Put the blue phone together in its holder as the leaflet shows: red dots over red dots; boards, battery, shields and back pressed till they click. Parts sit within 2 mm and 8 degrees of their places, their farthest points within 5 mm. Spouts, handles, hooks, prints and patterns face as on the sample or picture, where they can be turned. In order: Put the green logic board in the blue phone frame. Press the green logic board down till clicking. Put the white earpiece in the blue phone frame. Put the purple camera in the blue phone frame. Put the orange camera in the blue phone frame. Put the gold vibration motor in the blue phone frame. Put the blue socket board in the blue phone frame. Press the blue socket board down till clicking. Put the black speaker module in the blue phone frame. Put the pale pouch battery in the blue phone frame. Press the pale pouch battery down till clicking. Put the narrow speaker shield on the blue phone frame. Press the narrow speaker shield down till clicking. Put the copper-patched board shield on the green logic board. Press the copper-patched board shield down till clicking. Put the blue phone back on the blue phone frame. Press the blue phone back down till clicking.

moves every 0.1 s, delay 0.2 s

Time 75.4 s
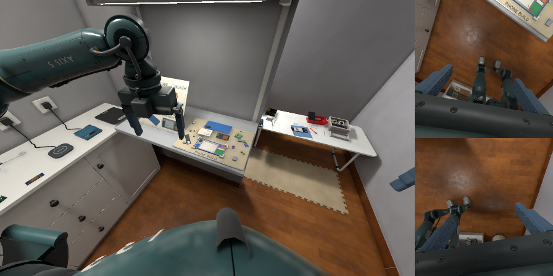C543 R625575288500600500599500488110e633524214 L468563321499600500599501488110e398526302

hold
L496500498
L489500495
L479499491
L471498487
L465498485
L461498483
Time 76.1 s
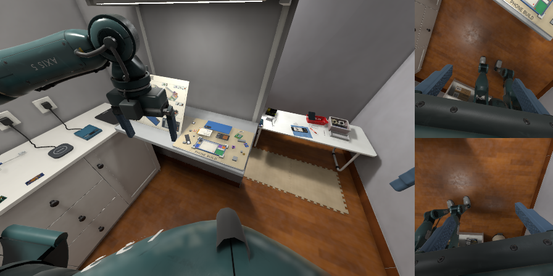C543 R625575288500600500599500488110e633524214 L461563318499600500599501488110e393527299

L458498482500500500500
L458498482
L460499483500500500500
L464499484
L470499487
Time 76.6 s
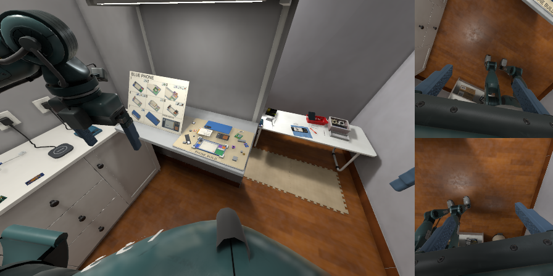C543 R625575288500600500599500488110e633524214 L440562309500600500599500488110e378531280

L477499490
L487499495
L495499498
hold
hold
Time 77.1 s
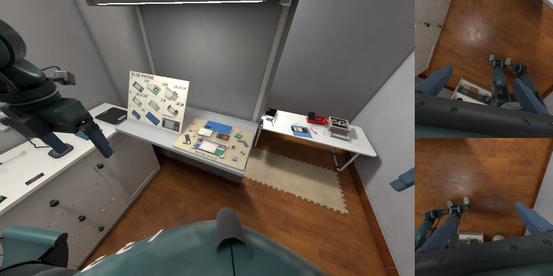C543 R625575288500600500599500488110e633524214 L428562303500600500599500488110e371534265

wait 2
R500501503501499499500
R500502507503497499500
R499503511505495498500
R498503515507493497500e502509504
R497502521509491496500e503513506
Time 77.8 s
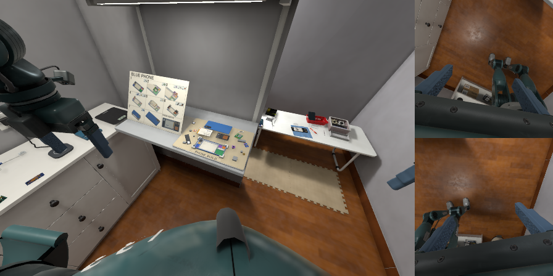C543 R625576290501600503600499490110e633525214 L428562303500600500599500488110e370534264

R496501527512488494500e503514507
R493500532514486493500e503515509
R489497537516484492500e504517510
R485492542518482491500e503518514
R480486547521479489500
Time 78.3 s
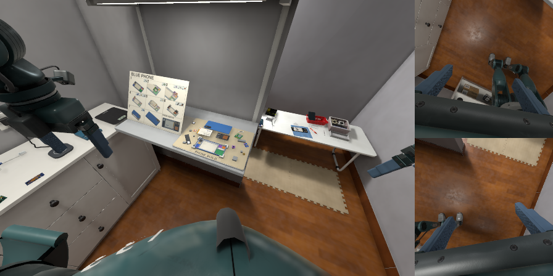C543 R623576304508597524599489510110e635531217 L428562303500600500599500488110e370534264

R473479550523477487500
R465470552525475485500e501516524 Le501500500
R455460552528473482500e500512529
R445448550531471480500e498510532
R434439543534469478500e496508534
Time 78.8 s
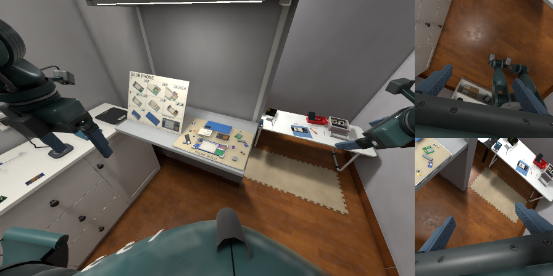C543 R608566330510575565581456538110e636542228 L428562303500600500599500488110e370535265

R422429532537468476500e493503538
R411422517540468473500e492498539
R403419499542467472500e490491538
R403424480543466473500e492487529
R414440465539467476500e494483517 Le500499498
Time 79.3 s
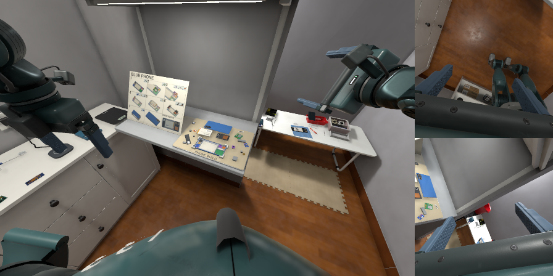C543 R568529347483519597528407523110e633545247 L428562303500600500599500488110e370535265

R425456456536469478500e497483509
R434467452535470478500e496484508
R440477450536472477500e495486510
R445486448538473476500
R450498445538473475500
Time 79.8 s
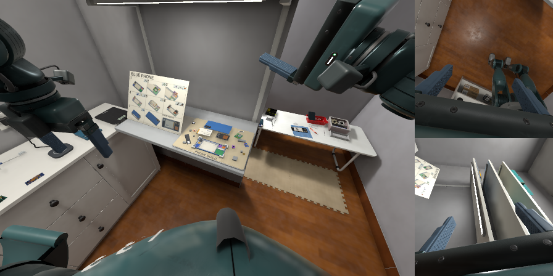C543 R526502326430477568489410458110e630536258 L428561303500600500599500488110e370534265

R458511445538473474500
R466522445538474473500
R475533449537474473500
R484542454535474473500 L500500500
R493549461534474473500
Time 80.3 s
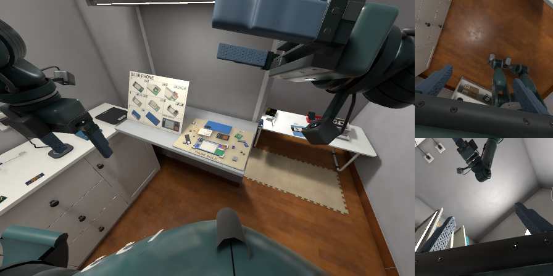C543 R502506297401491511493468406110e626528265 L428562303500600500599500488110e370534264

R502553469533475473500
R511554478531476472500
R518551488529476473500
R522546500527477475500
R523540510526477477500
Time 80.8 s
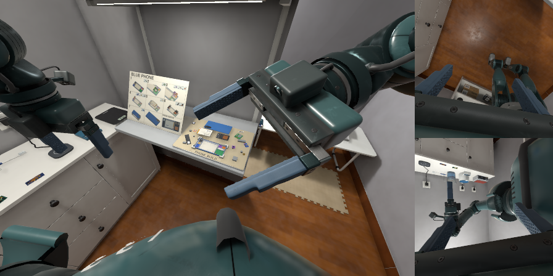C543 R502533280414545476536522409110e621521270 L428562303500600500599500488110e370535264

R523533516525477478500e483495518
R523527520523478479500e482498519
R523522523520481480500e484498516
R523518524517483481500e485497514
R522514524514485482500e486499513
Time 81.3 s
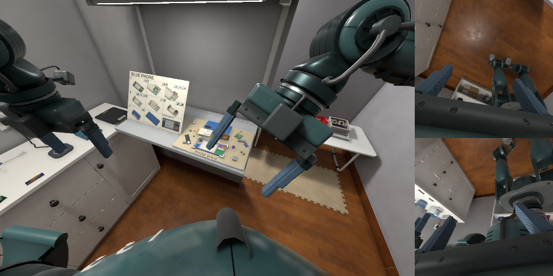C543 R514552287451585478579532448110e613517278 L428562303500600500599500488110e370534264

R520510522512486484500e487498511
R518506520511488485500e488499510
R516503518509490487500e489500509
R513502516507492488500e490500508
R511501514506494490500e492499506
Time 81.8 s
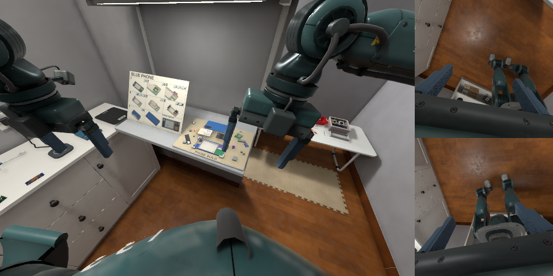C543 R525558299484598492596514477110e606517285 L428562303500600500599500488110e370534264

R509500510504495492500e494499504
R506499507503496494500e497500503
R504500505
R502500503501499498500
hold
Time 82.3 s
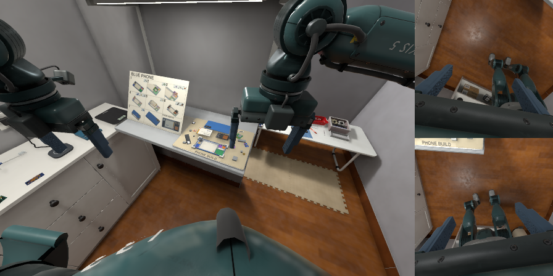C543 R530558305499600500599501487110e602517288 L428562303500600500599500488110e370535264

hold
hold
B502502499
B505506497
B509511494
B514515491
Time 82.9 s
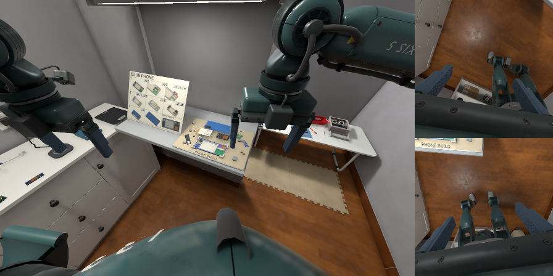C543 R530558306500600500599500488110e601516288 L428562303500600500599500488110e370535265

B518519489
B521522487
B523525485
B526529483
B529532481
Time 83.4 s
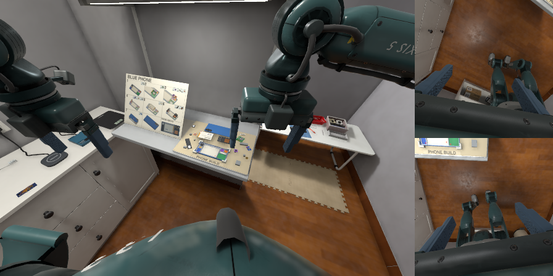C543 R530558306500600500599500488110e601516288 L428562303500600500599500488110e370534265

B531534480
B533535479
B534536479
B535537478
R500500500 B535538477
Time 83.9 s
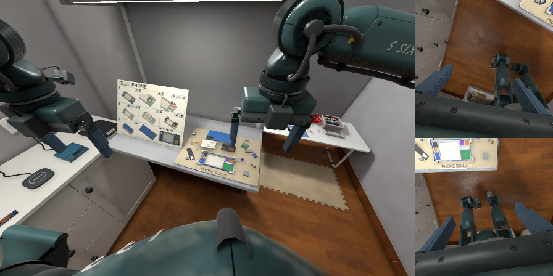C543 R530558306500600500599500488110e602516288 L428562303500600500599500488110e371534265

B535538477
B534537478
B533536479
B532534480
B530532481
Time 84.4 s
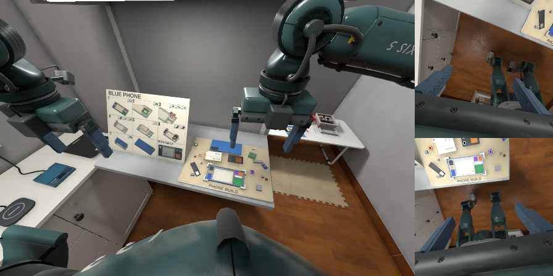C543 R530558305500600500599500488110e602516288 L428562303500600500599500488110e371534264

B528530482
B525527484
B522524486
B518520489
B515516491
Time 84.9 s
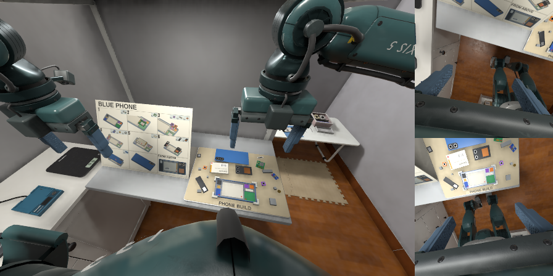C543 R530558305500600500599500488110e602516288 L428562303500600500599500488110e371534264

B511512493
B507508495
hold
hold
hold
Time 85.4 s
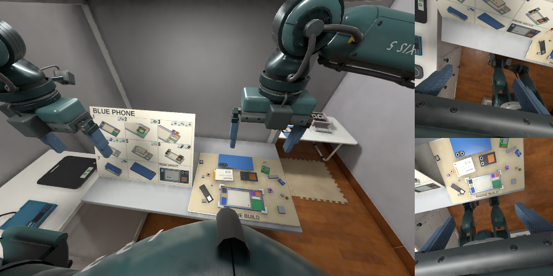C543 R530558305500600500599500488110e602516288 L428562303500600500599500488110e371534264

hold
hold
hold
hold
R504503503500501500460
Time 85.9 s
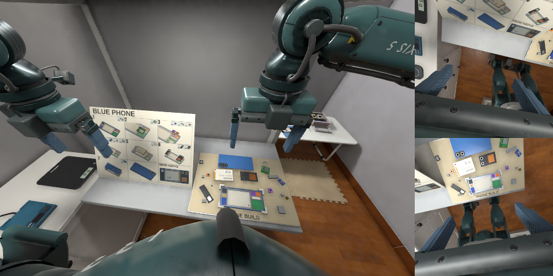C543 R530558305500600500599500488110e602516288 L428562303500600500599500488110e371534264

R508507508500502500460
R513516513500503500460
R517524516500504500460
R520531518500505500460
R521536520500505500461
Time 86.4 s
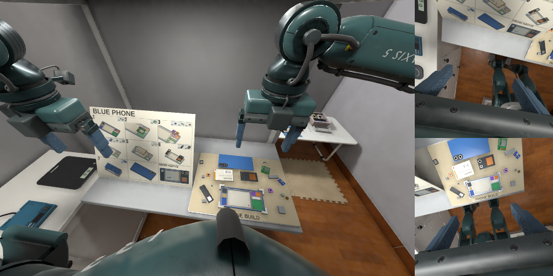C543 R533561309500600500599500485092e604519287 L428562303500600500599500488110e371534264

R522540521500505500500
R522541522501506500500
R522541521501506501500
R522542521500505501500e508516494
R522544521500505500500e504516497
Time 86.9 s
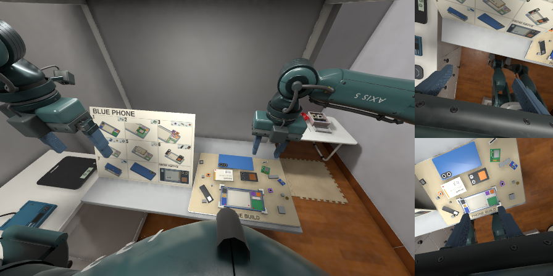C543 R545581319500600500597500476047e611531284 L428562303500600500599500488110e370534264

R522545521501506500500
R522547521501506500500
R522547521500505500500
R520545519500505500500
R518541517501504500500
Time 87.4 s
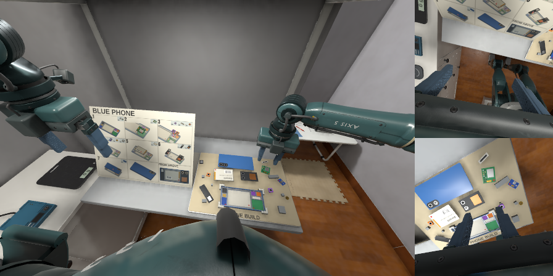C543 R557604331499600500594501466044e613541282 L428561303500600500599500488110e371534265

R514536514501503500500
R509528510501503500500
R505518505
R502509502
R500503500
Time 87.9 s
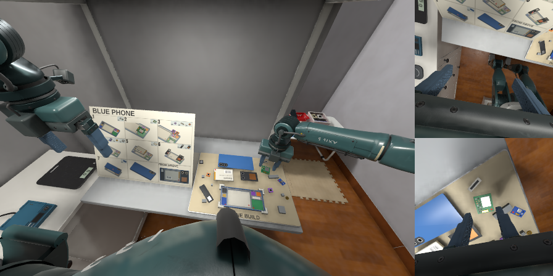C543 R565625339499600500591501459044e611550283 L428561303500600500599500488110e370534265

hold
hold
R500500500
R500501500
R500506500
R500512500
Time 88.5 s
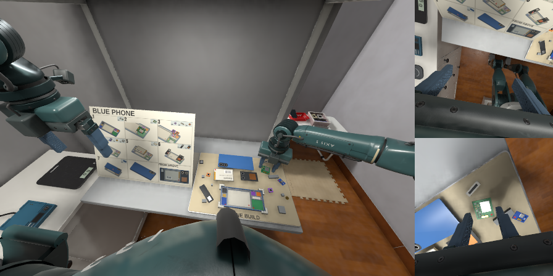C543 R566628340500600501591501458044e611551283 L428561303500600500599500488110e371534265

R500512501
R500508501
hold
hold
hold
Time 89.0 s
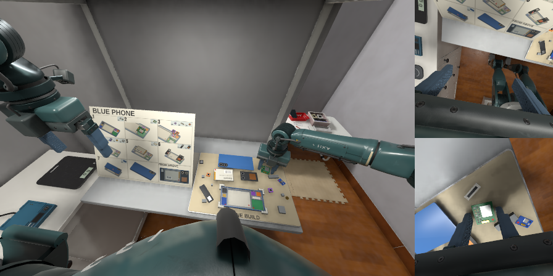C543 R566632340500600501591501458044e610553284 L428561303500600500599500488110e371534265

R500502499499500500490
hold
R501502499
R501502499500500500500
R501501499
R501500499
R501497499
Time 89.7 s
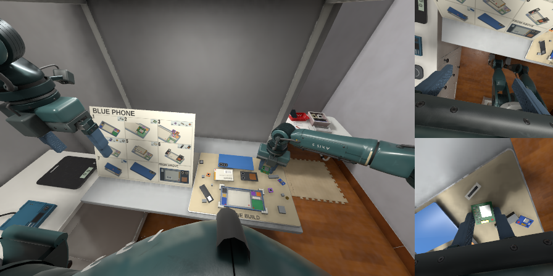C543 R566632340500600501591501459036e610553284 L428561303500600500599500488110e371534265

R501493500
R500488500
R500484500
R498483497500503500500
R495485491500510500500
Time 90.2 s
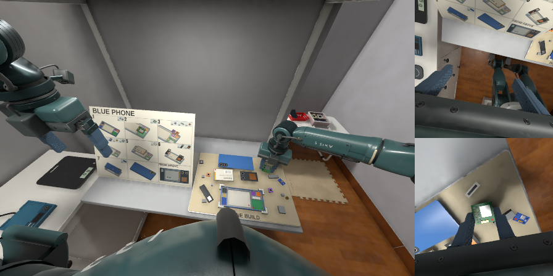C543 R566628339500600500591500459036e611552283 L428561303500600500599500488110e371534265

R490488482500518500500
R487490474500525500500e508493493
R483493468500531500500
R480496464500536500500
R479499461499538501500
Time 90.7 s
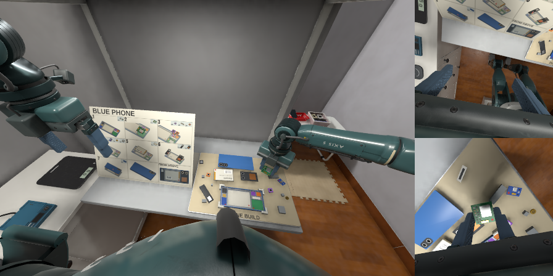C543 R561621331500600501575501434036e614549281 L428561303500600500599500488110e371535265

R479501460499539501500
R480503462500538500500
R482506465500535500500
R485509471499529500500
R488511478499522500500
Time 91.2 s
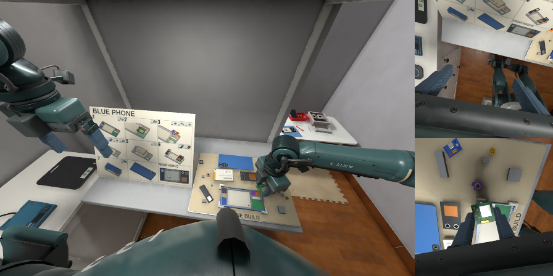C543 R550622310500600501516501401036e616551278 L428561303500600500599500488110e370534265

R492512486500514500500
R497513494
R499512499
R500510500
hold
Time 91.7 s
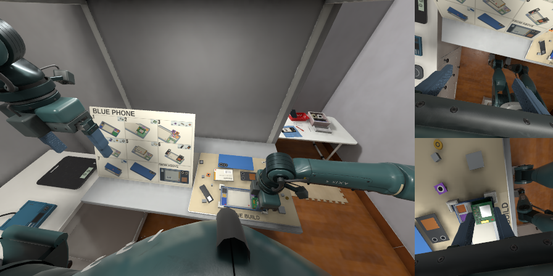C543 R546628302500600500487500401036e615557277 L428561303500600500599500488110e371534265

R500502500
hold
hold
hold
R501500501
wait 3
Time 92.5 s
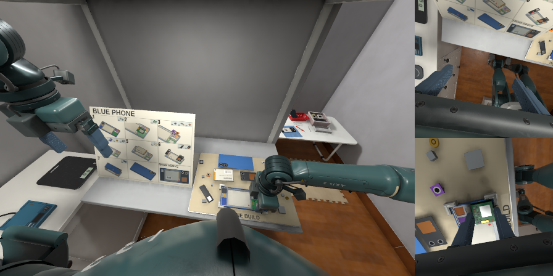C543 R546630302500600500488500401036e615558277 L428561303500600500599500488110e371534265

R500500500500500500509
hold
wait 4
R500499500
R500498500500500500493
R500498500
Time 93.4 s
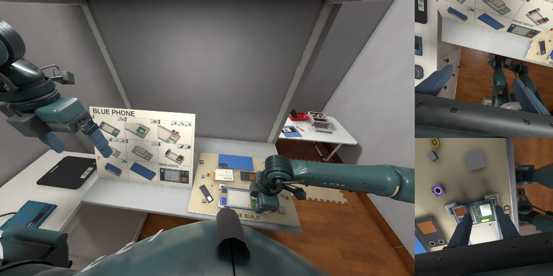C543 R546630302500600500488500401045e615558277 L428561303500600500599500488110e371534265

hold
hold
R500500500500500500469
R501500499
R503500498
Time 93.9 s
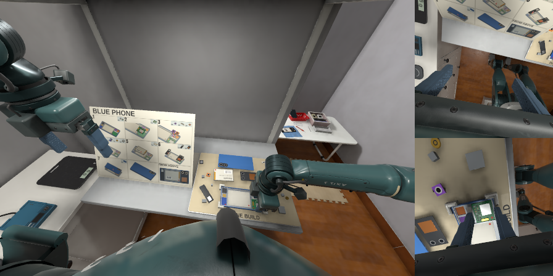C543 R546629302500600500488500401038e615558277 L428561303500600500599500488110e370534265

R504500498
R503500498500501500500
hold
R500501499
R500503500
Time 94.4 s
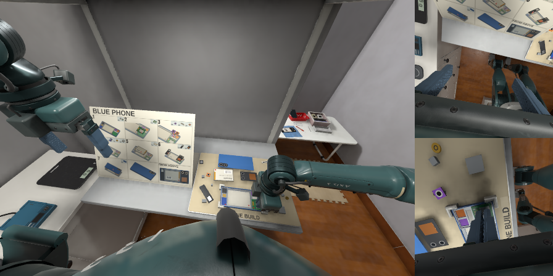C543 R548629302500600500487500401003e616557276 L428561303500600500599500488110e370534265

R500505500
R500506500
R500507500e499500501
R500509500
R500511500
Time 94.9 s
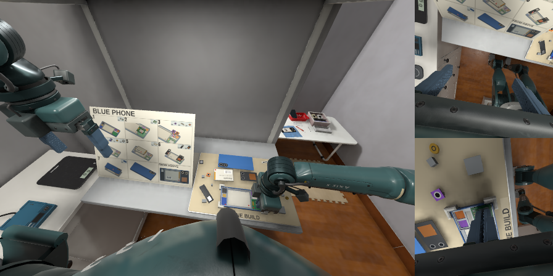C543 R548630302500600501487501401003e616558276 L428561303500600500599500488110e371534265

hold
hold
hold
R500502500
R500495500
R500490500
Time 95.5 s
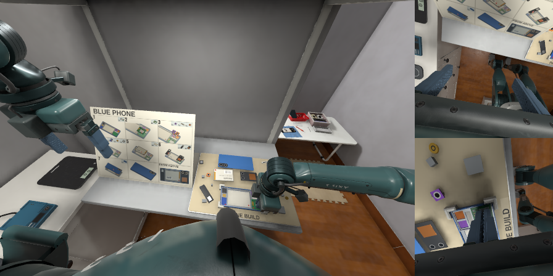C543 R548631302500600501487501401003e616558277 L428562303500600500599500488110e371535265

R501486501500500500513
R503486507500499500500
R506488515500497500500
R510490524500496500500
R514491532500495500500
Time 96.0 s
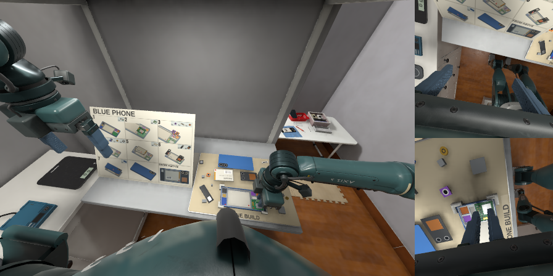C543 R548625303500600500488500401016e617555276 L428562303500600500599500488110e370535265

R516493538500493500500
R517495541500492500500
R518498543500493500500
R518500543500493500500
R518502542501493500500
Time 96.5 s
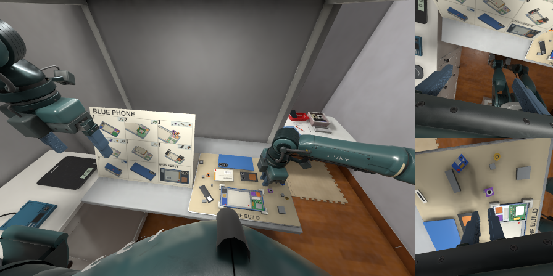C543 R556621322500600500500500400016e616552278 L428562303500600500599500488110e370534264

R518504542501492500500
R517506539501493500500e486499514
R514508535500494500500
R512510527501495499500
R508512518501496499500
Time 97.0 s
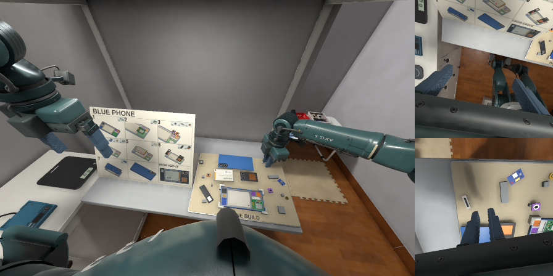C543 R566623344499600500512500401016e610551284 L428562303500600500599500488110e370534264

R505510510
R502506504500500500500
R500503500
hold
hold
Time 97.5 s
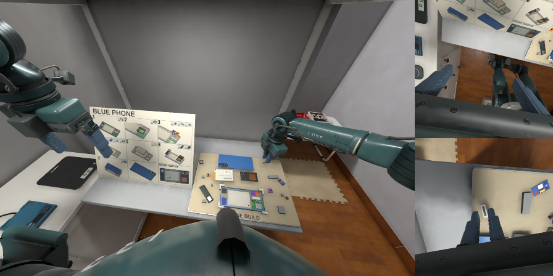C543 R569628351500600500517500401016e605553288 L428562303500600500599500488110e370534264

hold
R500506500
R500511500
R500511500
R500506500
R500502500
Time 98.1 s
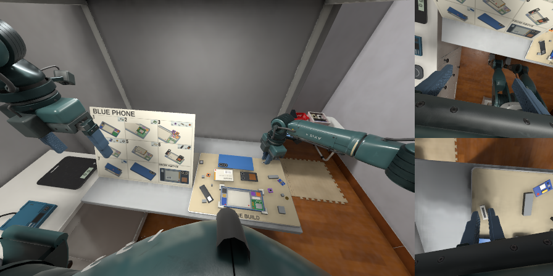C543 R569630351500600500517500401016e604555288 L428562303500600500599500488110e370534264

hold
hold
R500500500500500500492
hold
hold
hold
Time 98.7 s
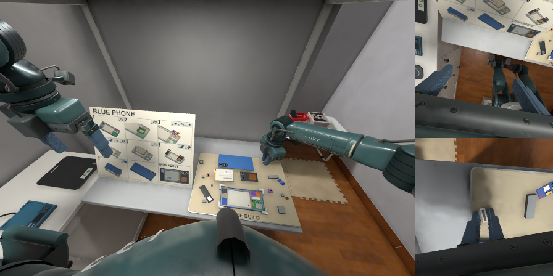C543 R569632351500600500517500401011e604555288 L428562303500600500599500488110e370534264

R500498500
R500494500
R500489500
R500485500
R498484496500501500500
R494485489500502500500
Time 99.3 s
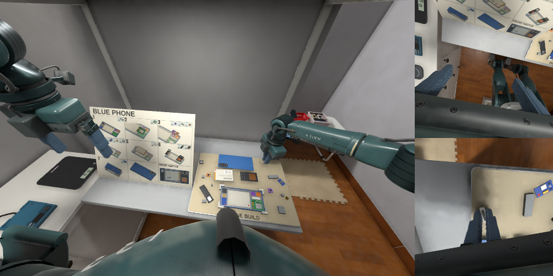C543 R569629351500600500517500401009e605554288 L428562303500600500599500488110e370534264

R490487480500504500500
R486490471500506500500
R482493463500507500500
R480495458500508500500
R478498456499509500500
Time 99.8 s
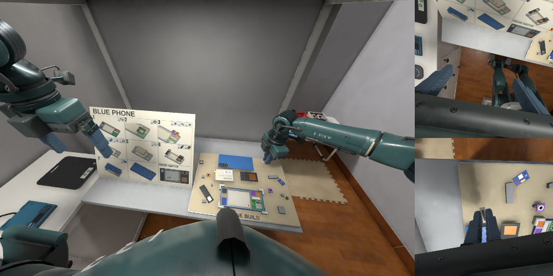C543 R565622343500600501511501401009e610551285 L428562303500600500599500488110e370534264

R478501455499509500500
R479504457499509501500
R481507461500508501500
R484510468500507500500e500504499
R487512475499505500500
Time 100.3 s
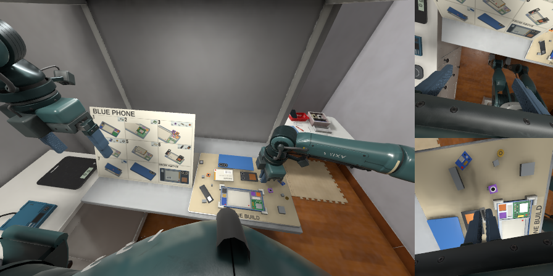C543 R553621320500600501495500400009e615552279 L428562303500600500599500488110e371534264

R492513485499503500500
R497515493
R499513498
R500509500
R500505501
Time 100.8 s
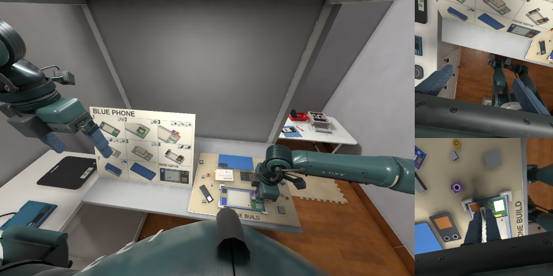C543 R548628308500600500487500401009e614555279 L428562303500600500599500488110e370534264

hold
R500501500
hold
hold
R500501500
R500502500
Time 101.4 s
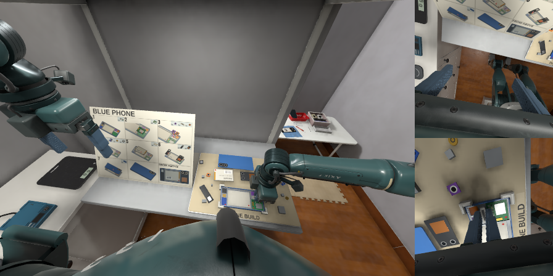C543 R548631309500600500487500401009e614556279 L428562303500600500599500488110e370534264

hold
hold
hold
R499500500500501500500
hold
hold
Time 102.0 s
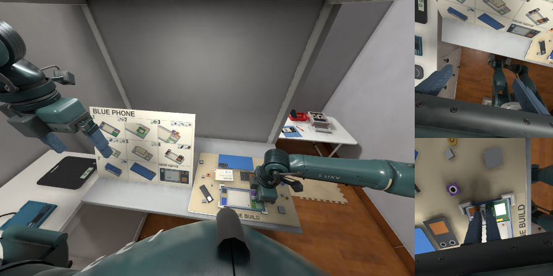C543 R548631308500600500487500401009e614557279 L428562303500600500599500488110e370534264

hold
R500500501500500500510
hold
R500500500
hold
hold
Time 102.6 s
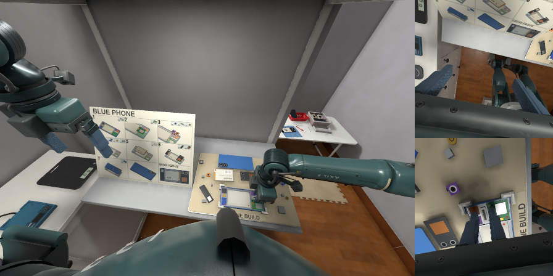C543 R548631309500600500486500401019e614557279 L428562303500600500599500488110e370534264

hold
R500497500
R500494500
R500490500
R502488501500499500504
R508489503500497500500
R515492507500495500500
